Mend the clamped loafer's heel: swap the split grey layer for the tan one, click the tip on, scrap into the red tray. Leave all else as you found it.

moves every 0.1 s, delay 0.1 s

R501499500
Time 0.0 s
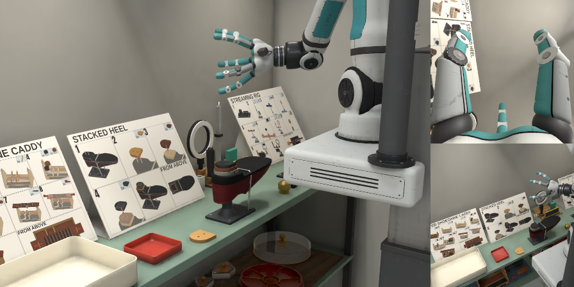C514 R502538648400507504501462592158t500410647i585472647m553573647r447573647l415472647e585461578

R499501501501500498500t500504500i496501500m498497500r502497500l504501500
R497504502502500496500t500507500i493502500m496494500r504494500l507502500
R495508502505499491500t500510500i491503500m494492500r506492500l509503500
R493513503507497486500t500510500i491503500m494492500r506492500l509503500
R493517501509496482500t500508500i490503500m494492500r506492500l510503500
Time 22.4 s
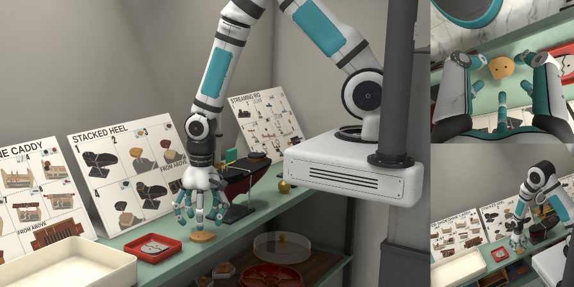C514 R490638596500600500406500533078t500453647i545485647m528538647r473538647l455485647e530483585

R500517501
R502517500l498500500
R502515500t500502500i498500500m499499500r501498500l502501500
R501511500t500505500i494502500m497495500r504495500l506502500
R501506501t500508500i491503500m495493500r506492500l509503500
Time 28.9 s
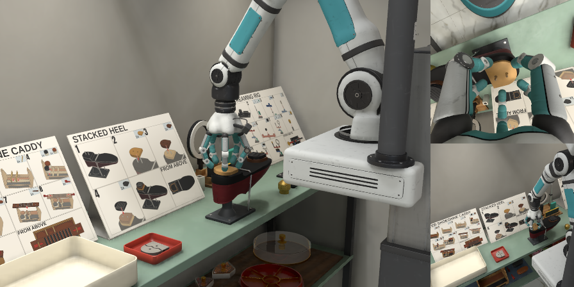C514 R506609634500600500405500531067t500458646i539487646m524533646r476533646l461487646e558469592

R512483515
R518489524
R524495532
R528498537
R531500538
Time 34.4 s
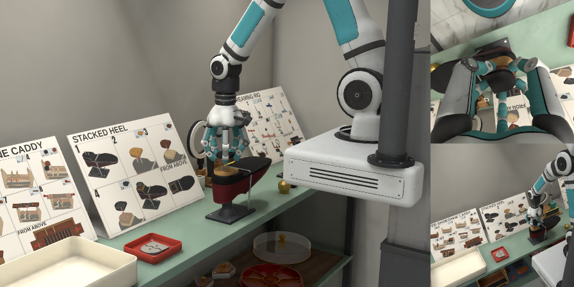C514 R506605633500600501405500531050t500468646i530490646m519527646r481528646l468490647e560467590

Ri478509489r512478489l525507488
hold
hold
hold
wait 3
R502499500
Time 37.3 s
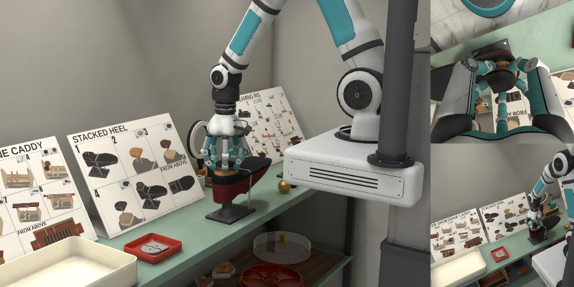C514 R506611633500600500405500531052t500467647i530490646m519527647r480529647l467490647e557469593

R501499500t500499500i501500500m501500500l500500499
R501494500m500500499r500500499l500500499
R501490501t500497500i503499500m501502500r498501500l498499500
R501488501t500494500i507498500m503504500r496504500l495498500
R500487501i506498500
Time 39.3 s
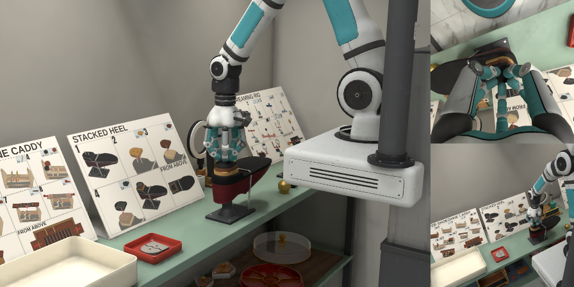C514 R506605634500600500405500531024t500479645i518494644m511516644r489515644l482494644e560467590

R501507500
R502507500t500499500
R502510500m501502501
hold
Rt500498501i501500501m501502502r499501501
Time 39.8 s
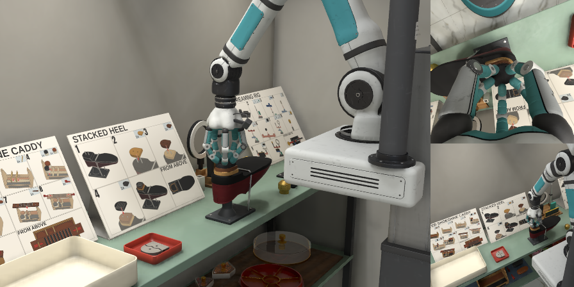C514 R506606634499600501405499531031t500477646i522493646m514519645r486519646l477493646e559468591

Ri502500501m502503502r499502501
hold
Rl499499501
R502506500m502504503l498499501
R502502500t500495502i505499502m504506503r497504501l496499501
R502494500t500491502i509497502m506510503r495508501l492497501
R501486500t500487501i513496501m510514502r492511500l488496501
R501478500502500502500t500490500i511496500m508510500l489496500
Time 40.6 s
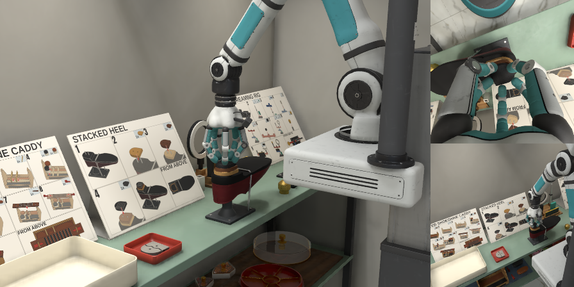C514 R506605634500600500405500531044t500470648i528491648m517525648r483524647l472491647e560468591

R502475499504500504500t500491499i509497499m506507499r494508500l490497500
R503475499506500508500t500492499i509497499m505506499r495507500l491497499
R503476499508500511500t500490499i509497499m505507499r494508500l490497499
R503477499510500513500t500490500i510496500m506508500r494509500l490497500
R502478499511500513500t500489500i511496500m506509500r493509500l489496500
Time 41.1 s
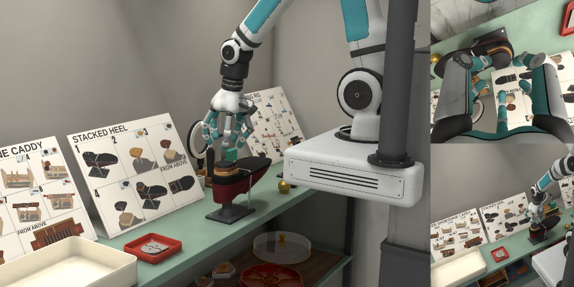C514 R506592634486598511406483530074t500454647i543486646m527536647r474536647l457486646e572462581

R502480499510500512500t500489500i511496500m507509500r493509500l489496500
R502483499509500511500
R502487500507500508500
R501492500504500505500
R501496501i501500500l499500500
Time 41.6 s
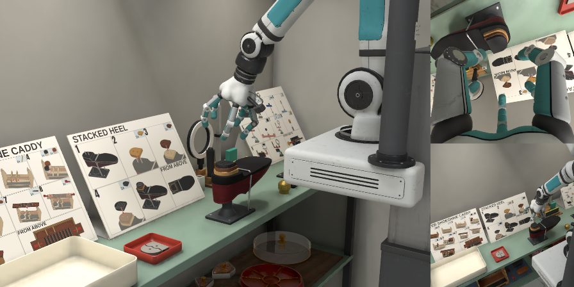C514 R506583633467591527412461525099t500442647i554482646m534546647r466546647l445482646e586460569

R501499501500500501500
hold
hold
hold
hold
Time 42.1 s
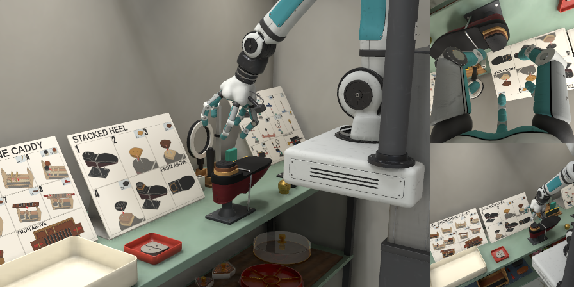C514 R506582634466590527412459525099t500442647i555482646m534546647r466546647l445482646e588460568

hold
hold
hold
hold
hold
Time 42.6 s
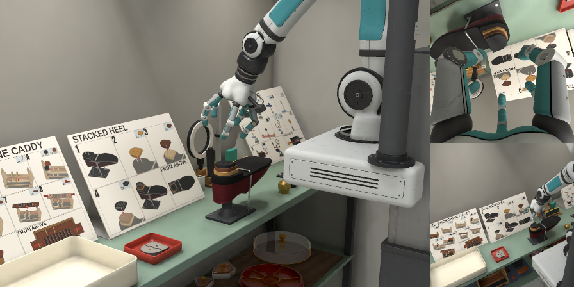C514 R506582634466590527412459525099t500442647i555482646m534546647r466546647l445482646e588460568

done
